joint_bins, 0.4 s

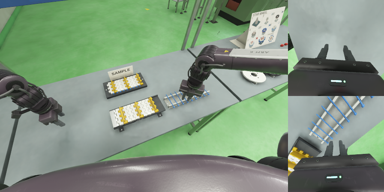R joints 106 51 -126 102 -65 5 -16, 468 -279 109, 0 0 -100, -42 -91 0, 19. L joints 110 79 -126 109 -73 -2 -132, 394 397 112, 0 0 -100, 95 32 0, 50. Torso joints 805. Base. Camera 127 -5 664, 56 -5 -83, -8 -100 0

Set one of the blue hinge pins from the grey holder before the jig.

112 92 126 108 145 131 44 44 128 128 128 128 128 128 128 115 128 128 128 128
